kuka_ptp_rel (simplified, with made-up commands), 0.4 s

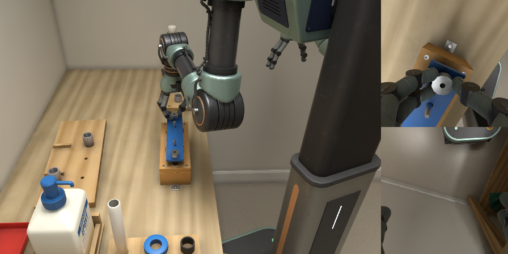R joints -1 -7 115 -7 -114 -93, 395 -212 188, 0 0 -100, 0 100 0, 126, tips 0 -75 146, 12 74 147, -12 74 147. L joints -17 7 117 6 -100 96, 322 262 116, 0 0 -100, 5 -100 0, 15, tips 0 16 145, 12 -15 146, -12 -17 147. Torso joints 872. Base. Camera -568 579 751, 74 -31 -59, -38 -93 1

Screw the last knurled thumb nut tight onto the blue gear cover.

R: PTP_REL {A1 0.01, A2 -0.06, A3 -0.01, A4 -0.07, A5 0.00, A6 -0.03}
L: PTP_REL {A1 -0.38, A2 0.22, A3 0.18, A4 0.16, A5 0.22, A6 -45.56}
L: GRIP(0.4)
L: SET_thumb({thumb_x 0.0, thumb_y 1.1, thumb_z 0.6})
L: SET_index({index_x 0.0, index_y -1.1, index_z 0.1})
L: SET_middle({middle_x 0.0, middle_y -1.1, middle_z 1.1})
